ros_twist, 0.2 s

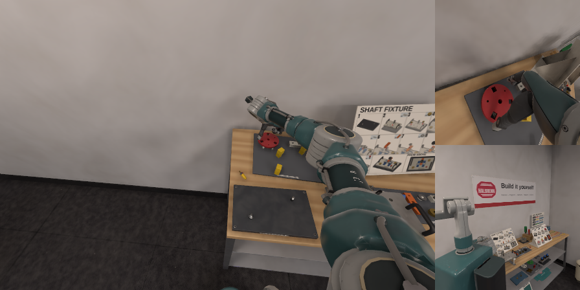R 631 -485 65, -2 -2 -100, 7 -100 2, 96, tips 15 -12 123, 24 105 124, 6 106 125, -10 40 66, -21 39 59. Base. Head -20 47. Camera 130 -33 663, 64 -23 -73, -34 -94 0

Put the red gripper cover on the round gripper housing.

twist: {linear: {x: -0.001, y: 0.000, z: -0.018}, angular: {x: 0.00, y: 0.00, z: 0.00}}
gripper: {position: 0.096}
thumb: {thumb_x: 0.000, thumb_y: 0.000, thumb_z: 0.000}
index: {index_x: 0.000, index_y: 0.000, index_z: 0.000}
middle: {middle_x: 0.000, middle_y: 0.000, middle_z: 0.000}
ring: {ring_x: 0.000, ring_y: 0.000, ring_z: 0.000}
little: {little_x: 0.000, little_y: 0.000, little_z: 0.000}
cmd_vel: {linear: {x: 0.000, y: 0.000}, angular: {z: 0.00}}
head: {pan: 0.00, tilt: 0.00}
